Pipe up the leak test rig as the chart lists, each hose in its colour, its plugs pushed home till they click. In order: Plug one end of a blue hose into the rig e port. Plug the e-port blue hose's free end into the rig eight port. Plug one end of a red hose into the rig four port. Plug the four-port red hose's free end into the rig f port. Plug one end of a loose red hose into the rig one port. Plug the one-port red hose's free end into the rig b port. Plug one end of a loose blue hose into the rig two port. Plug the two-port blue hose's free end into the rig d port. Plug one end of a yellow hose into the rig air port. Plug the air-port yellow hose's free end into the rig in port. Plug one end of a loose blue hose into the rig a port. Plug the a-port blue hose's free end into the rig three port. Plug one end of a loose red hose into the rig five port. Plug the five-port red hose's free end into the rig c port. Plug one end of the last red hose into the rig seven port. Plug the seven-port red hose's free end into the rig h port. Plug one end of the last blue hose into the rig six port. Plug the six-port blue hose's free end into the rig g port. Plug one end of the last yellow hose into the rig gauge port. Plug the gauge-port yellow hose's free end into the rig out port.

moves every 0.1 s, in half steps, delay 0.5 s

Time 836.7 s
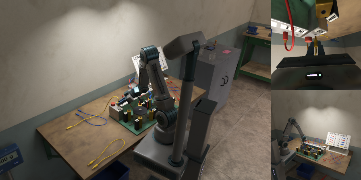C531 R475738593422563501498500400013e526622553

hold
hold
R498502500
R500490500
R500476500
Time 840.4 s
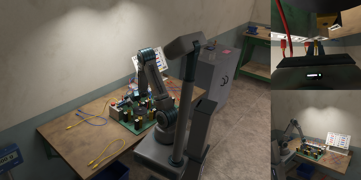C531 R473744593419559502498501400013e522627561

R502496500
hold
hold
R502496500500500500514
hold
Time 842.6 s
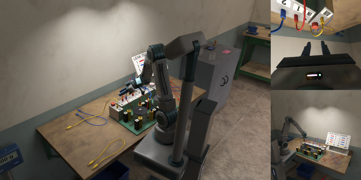C531 R475719601421560510487499401036e535615542

R430504446476542500500
R428504457472544500500
R420504465468544500500
R412502471462544502500
R406502475456546504500
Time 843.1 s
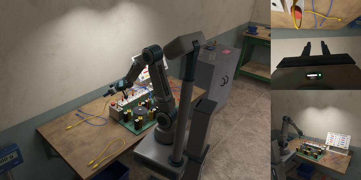C531 R449719594428563529455490411036e529614534

R402502475450546506500
R400502475444544508500
R406510475438544508500
R414524475432542506500
R426546475426542505500e455558586
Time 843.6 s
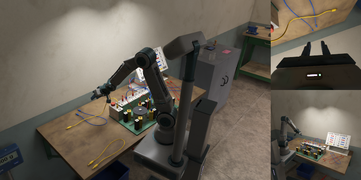C531 R429720583441572536427470439036e518616527

R440568476420540503500
R454584480414540501500
R458592480410538501500
R458592478408536503500
R458592480406534507500
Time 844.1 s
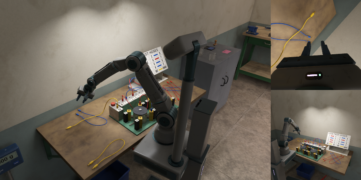C531 R406723576448584518415449493036e505625537

R462584484414530509500
R470578490430524510500
R480564492454516508500
R492548496476508504500
R498528498
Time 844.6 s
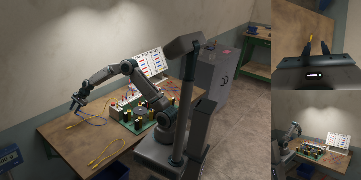C531 R392742569447580473423467556036e496648563

R500512498498500502500
hold
hold
hold
hold
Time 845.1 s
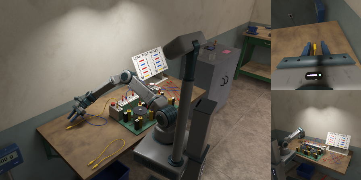C531 R385759567435555448437499578036e495676582

R498514494500500500493
R496528488
R494540484
R494540486
R496536490
R498530496
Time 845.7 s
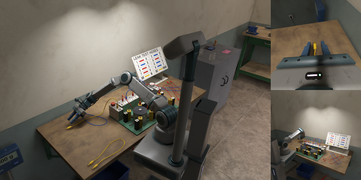C531 R385761567435554447437500578036e495678582

R500520500
R500512502
R500506500
R500502500
hold
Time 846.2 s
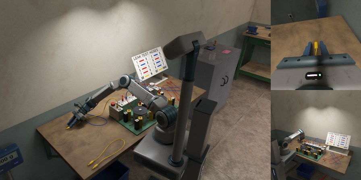C531 R384770564435554447437500578029e493684582

R500498500500500498472
hold
R500500500
hold
hold
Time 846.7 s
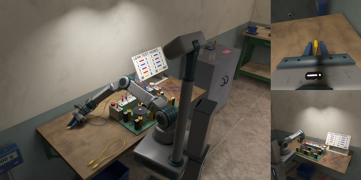C531 R384772564435554447437500578029e492687583

hold
R500486500
R502470502
R506442512502498498500
R512420522504498492500
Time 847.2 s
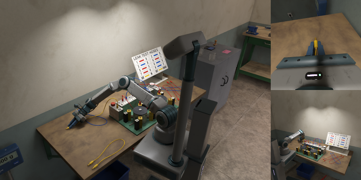C531 R384772564435555447437500578013e492686582

R516400536506498486500
R522394546508500482500
R524390554508504480500e514416466
R526390558510506478500e516424464
R526390560512510476500
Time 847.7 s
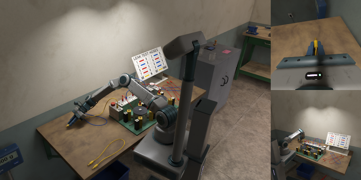C531 R385765565436556447437500577013e493682582

R526396560512512476500
R536412566510518474500
R551436576508522470500
R569464588506530464500
R581486593504534460500
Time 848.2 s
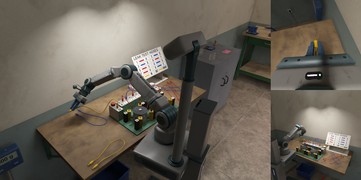C531 R391738578445569453439505579013e496660574

R593500591502538456500
R603504583502538454500
R614504565502540452500
R624504549502540448500
R634504535500542444500
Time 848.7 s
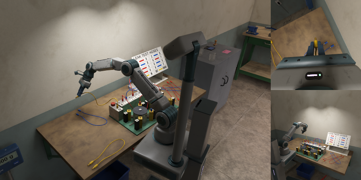C531 R403721596458585468458513590013e498649566

R636508525500544442500
R636514513502544440500
R634520499502542436500
R626532483500538434500e484506490
R614544475500532436500
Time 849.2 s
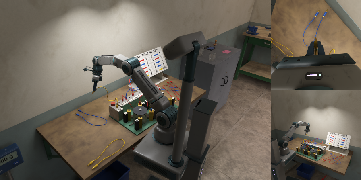C531 R431721613487597478498522598013e500646565

R588552475500522450500
R558552482500514464500
R528544488500508482500
R512534494
R502518498
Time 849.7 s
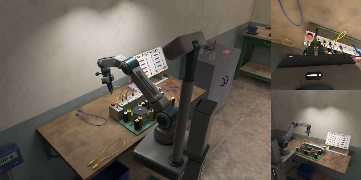C531 R463726614530592476542510590013e498644562

R500508500
hold
hold
hold
hold
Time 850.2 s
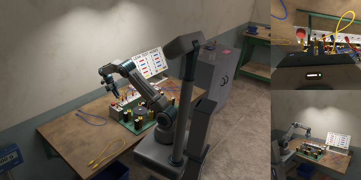C531 R474736611546584472551500586013e494649562

R502506498498500498500
R504512496498500496500
R504518496498500496500
R502518496
R502518498
R502516500
